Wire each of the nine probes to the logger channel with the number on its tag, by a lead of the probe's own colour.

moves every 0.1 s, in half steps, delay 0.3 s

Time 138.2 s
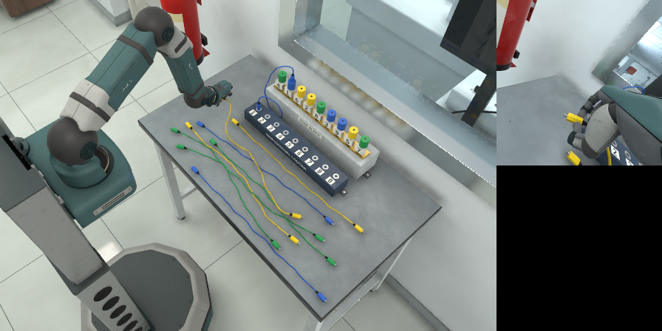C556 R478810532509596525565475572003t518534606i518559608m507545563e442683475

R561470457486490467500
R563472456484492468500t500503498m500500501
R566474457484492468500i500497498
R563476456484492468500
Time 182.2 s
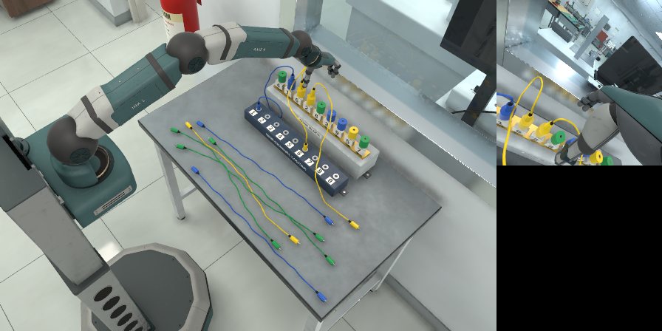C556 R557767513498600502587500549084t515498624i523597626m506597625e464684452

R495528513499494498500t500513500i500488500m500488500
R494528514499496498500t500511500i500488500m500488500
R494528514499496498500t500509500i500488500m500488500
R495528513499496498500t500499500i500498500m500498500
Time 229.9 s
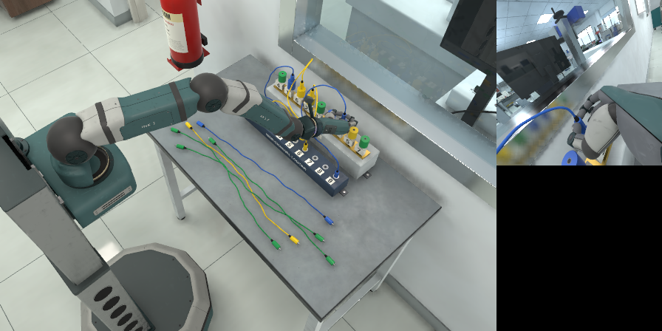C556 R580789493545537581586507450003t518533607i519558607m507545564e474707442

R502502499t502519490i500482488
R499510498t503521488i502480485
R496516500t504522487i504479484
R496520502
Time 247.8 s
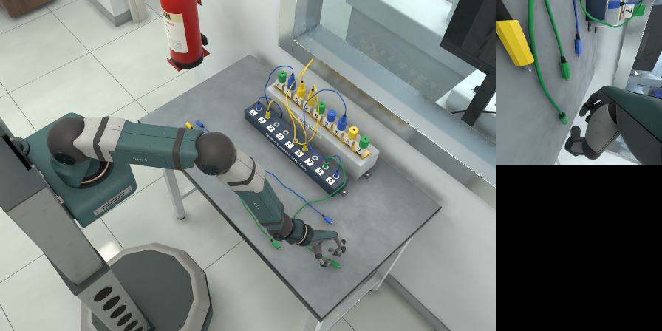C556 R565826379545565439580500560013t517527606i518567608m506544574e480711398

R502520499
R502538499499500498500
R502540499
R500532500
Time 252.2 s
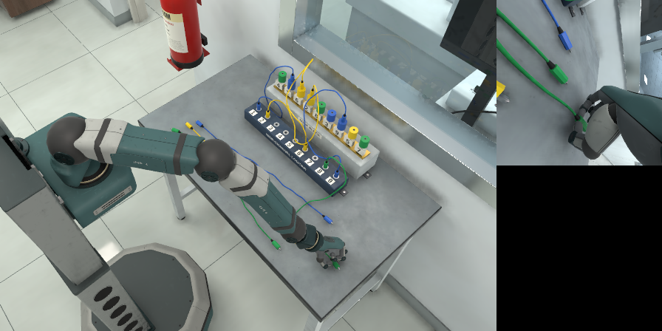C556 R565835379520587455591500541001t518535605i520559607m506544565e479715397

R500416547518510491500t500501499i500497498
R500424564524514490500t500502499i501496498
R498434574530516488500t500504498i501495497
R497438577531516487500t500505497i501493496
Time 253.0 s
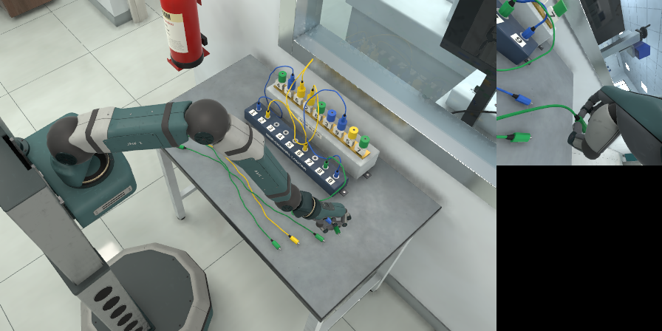C556 R565807399526593475595480525002t518534605i518559607m506545563e477690404

R498444579535512490500
R498444579534510492500i500497498
R498446579534510492500t500502499
R500446578536510491500
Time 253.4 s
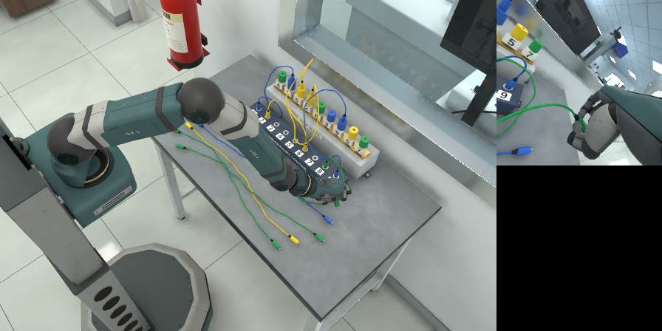C556 R565795416533594495594467509002t518534606i519558607m506545563e474681411

R500448578537508493500i501496497
R499450580537508493500i501496498
R499454580538506495500
R498460579536506496500t500503499i501495498
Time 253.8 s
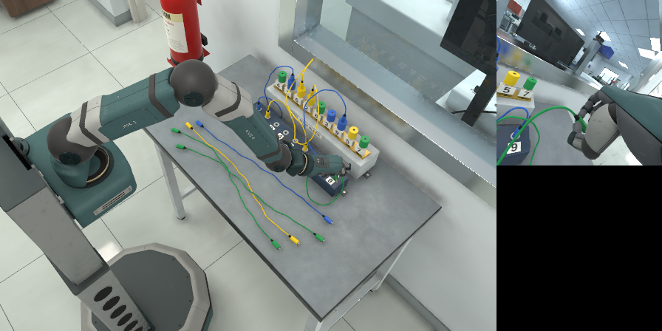C556 R565783433539591516592462493003t518534606i518559607m506545563e471674417

R499462580536504496500
R500466582537504498500t500504498i501494497
R499470585539504499500i501495497
R499474585538502500500
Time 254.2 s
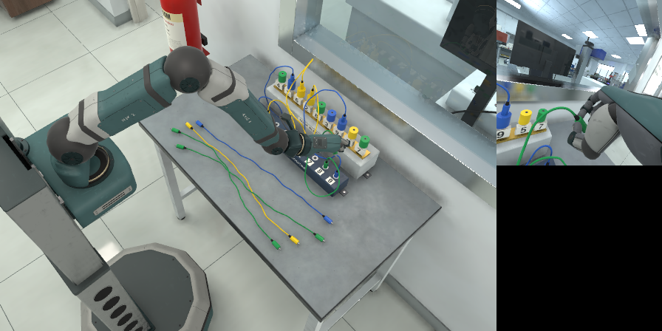C556 R565773450543582537590462478003t518534606i519559607m506545563e468670423

R499480585538502500500i501494497
R499484585538500500500t500503499i500495497
R499490585538500501500t500504499
R498496588538498504500t500503499
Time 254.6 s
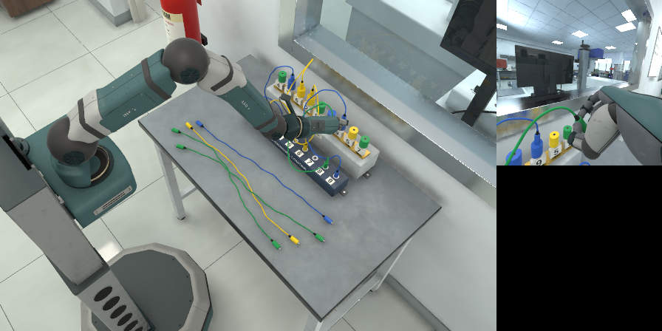C556 R565767468545569557589469467002t518534605i519558607m506545563e466670430

R499500589538498504500t500504498i501495497
R499502589538498504500t500502499i501496498
R498504588538498506500t500503498i501495497
R498510588537496507500t500502499i501496498
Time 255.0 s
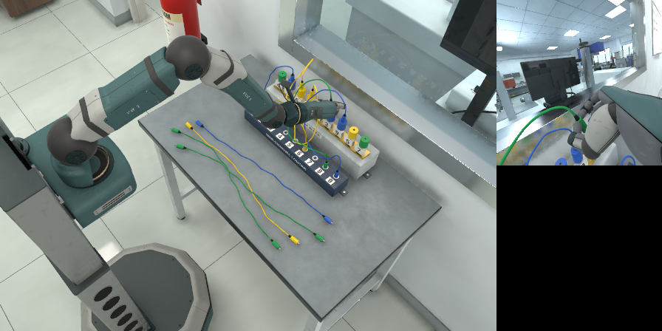C556 R565764487544551574590481460003t518534606i518558607m506545563e466675437

R498524574531496505500
R499540547520498504500t500503499
R500540522510500502500t500504499i501494497
R500522509504500500500t500502499i500496497
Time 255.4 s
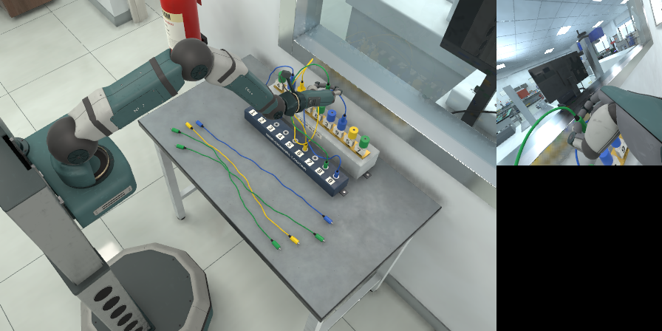C556 R565765506540531586591496459003t518534606i519559607m506545563e467683446

hold
Ri501496498
hold
R499508498
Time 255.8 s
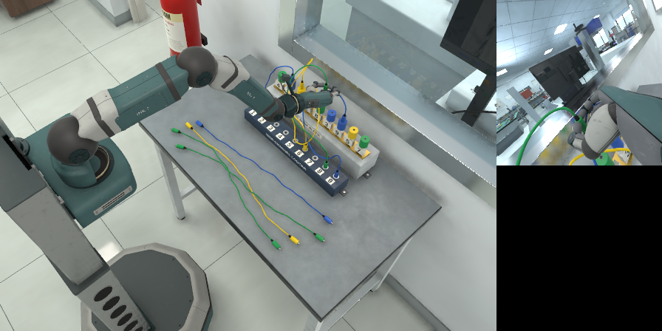C556 R565771511539526588591500459003t518534606i518559607m506545563e468692449

R499524498499500503500t500504499i501494497
R499540498
R500546500499500503500
R499548498498500505500
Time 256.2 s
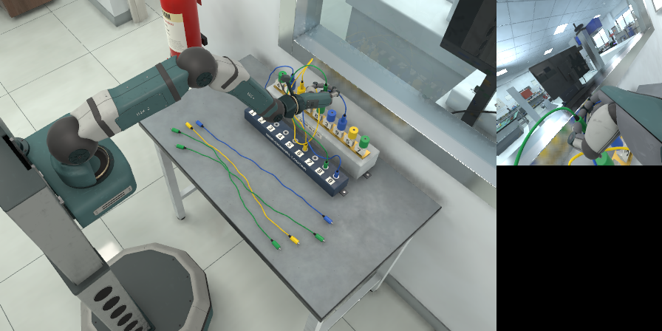C556 R564773511539526588591500459003t518534606i519559607m506545563e468693449

R499548498
R499540503499500503500
R500524513
R499512516498498501500
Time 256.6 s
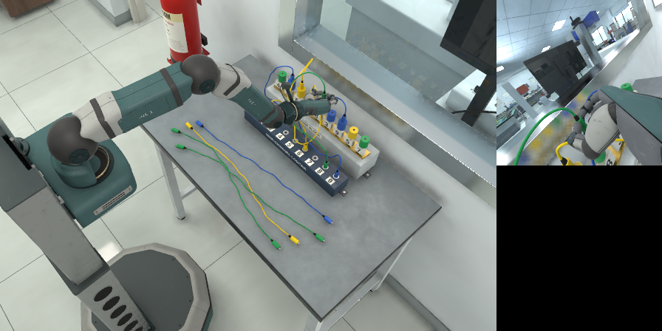C556 R564782511539528588591502459003t518534606i519558607m506545563e470699450

hold
R501500502500500500500t501505498i501496499
R502500499
hold
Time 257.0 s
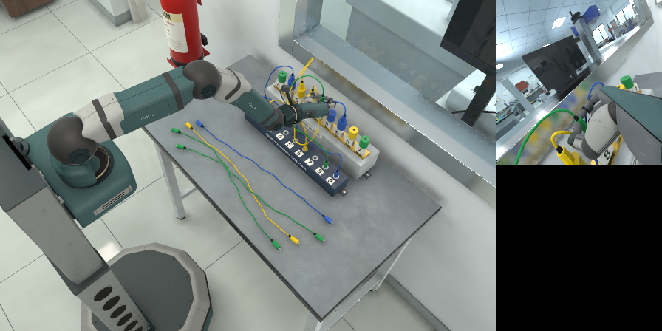C556 R564787513537529588592503460003t517534606i519558607m506545563e470705451

hold
R500500500505502502500
R500500500511502504500
R498500501512502505500i500496498
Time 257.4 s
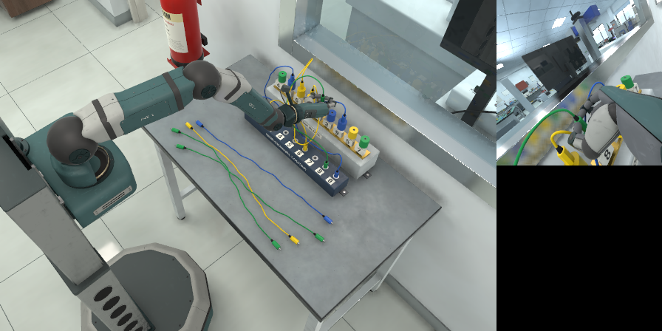C556 R564787513537529588592503460003t517534606i519558608m506545563e470705451

R498500501512502505500
R500502500
R502506499t501504498
R502506499
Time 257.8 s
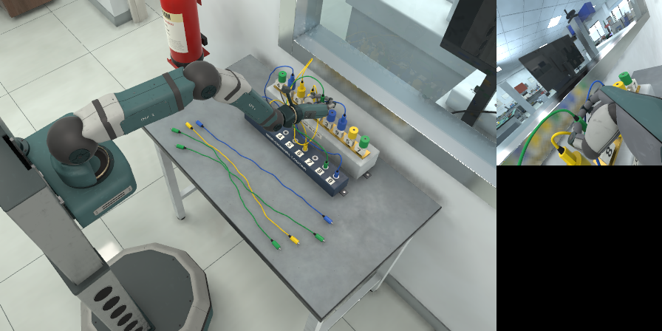C556 R564787513538524589591508459003t517534606i519558608m506545563e470706451

R500508500
R500508500
R500508500
R500508500
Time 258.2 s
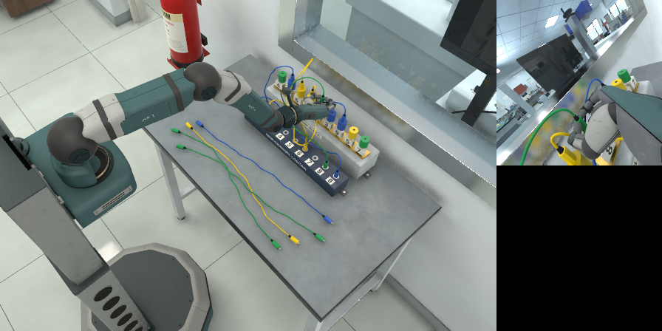C556 R564788513538522590591510459003t518534606i518558607m506545563e470707451

Rt500505498i501495498
Rt500507497i501494497
Rt500509496i501492496m500500501
Rt501515492i503486492
Rt502522487i504480487
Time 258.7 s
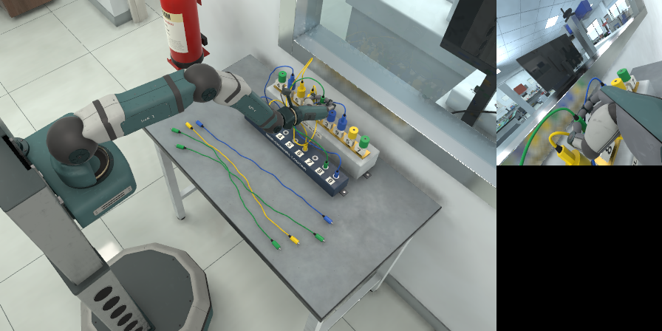C556 R564789513538522590591509459002t518534606i518558607m506545563e470708451

R498512501i505479486
R496518500t502521487
R496524500m500500499
R496528500
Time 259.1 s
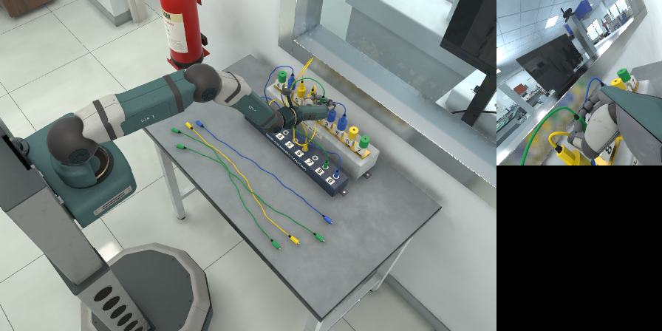C556 R564789513538522590591509459000t518536605i518558607m506545564e470708451

R494532501
R494536501
R495530503
hold
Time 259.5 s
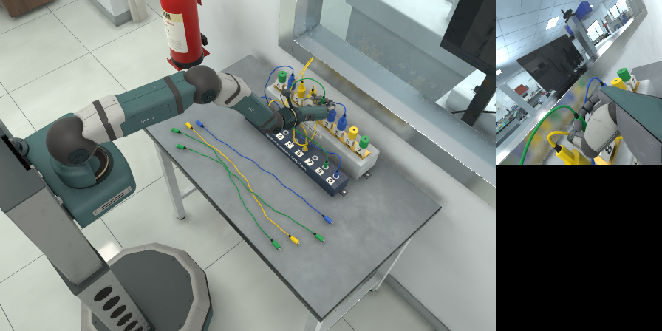C556 R564789513539521590591509459000t520537604i518558607m506545563e470710452

hold
R493526504
R491528504
R493530504
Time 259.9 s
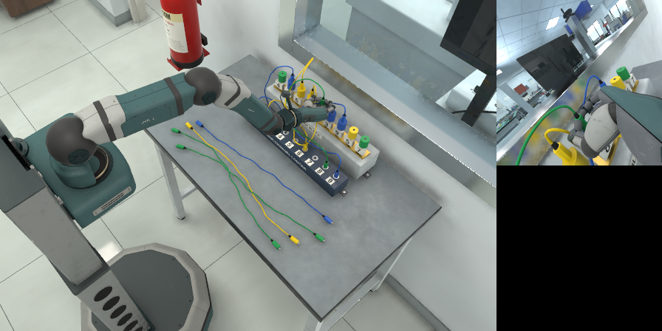C556 R564791513539521590591508459000t520537604i518559607m506545563e470711452

R493532504
hold
hold
hold
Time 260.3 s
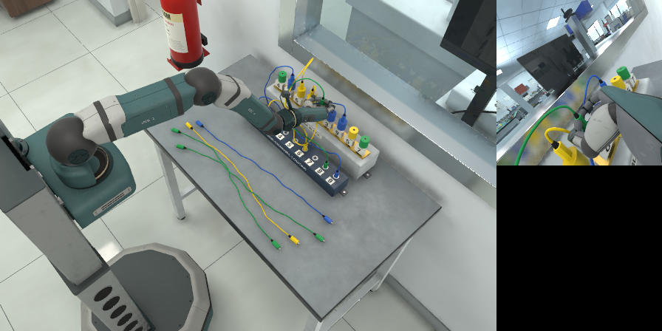C556 R564791513538521590591508459000t520537604i519559607m506545563e470711452

hold
hold
hold
hold
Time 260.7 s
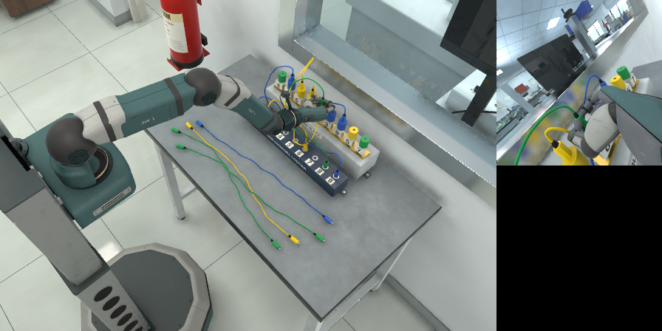C556 R564791513538521590591508459000t520537604i519559607m506545563e470711452

R496514502
R498500501
R498494501
R498490501
R498486501
